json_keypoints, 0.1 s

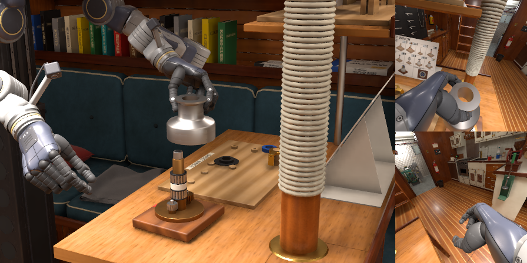R 519 -468 1083, 61 36 -71, 50 -87 -1, 20, tips 15 23 124, 15 71 125, 6 43 74, -10 41 66, -21 39 59. L 527 -87 1129, 31 -62 -72, -89 -45 0, 52, tips 15 -11 124, 24 -78 125, 6 -77 125, -10 -43 56, -22 -42 51. Base. Camera 1082 -1165 1440, -43 85 -29, 89 45 -1
{"right": {"points": [445.9, -511.1, 1168.3, 509.3, -451.2, 1083.6, 529.1, -485.7, 1083.3], "thumb": [15.2, 22.6, 123.8], "index": [15.3, 71.4, 125.1], "middle": [6.2, 43.4, 73.9], "ring": [-9.6, 40.5, 65.8], "little": [-21.3, 38.6, 59.5]}, "left": {"points": [489.8, -12.8, 1215.8, 495.4, -103.3, 1129.4, 559.6, -70.9, 1129.5], "thumb": [15.0, -10.7, 124.3], "index": [23.5, -77.8, 125.3], "middle": [5.7, -77.3, 125.2], "ring": [-10.0, -42.7, 56.0], "little": [-21.8, -41.7, 50.8]}, "base": [0.0, 0.0, 0.000]}

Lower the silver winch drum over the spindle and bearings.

{"right": {"points": [445.4, -511.3, 1168.1, 508.9, -451.6, 1083.4, 528.5, -485.8, 1083.1], "thumb": [15.3, 22.6, 123.9], "index": [15.2, 71.1, 125.0], "middle": [6.1, 43.5, 74.7], "ring": [-9.7, 40.1, 65.3], "little": [-21.1, 38.6, 59.6]}, "left": {"points": [473.5, -49.0, 1212.2, 495.7, -134.3, 1126.0, 543.3, -103.0, 1126.1], "thumb": [17.9, -37.4, 119.8], "index": [23.0, -66.0, 123.6], "middle": [5.5, -64.7, 121.7], "ring": [-10.1, -42.4, 56.1], "little": [-21.0, -40.9, 51.4]}, "base": [-0.1, -0.1, 0.000]}
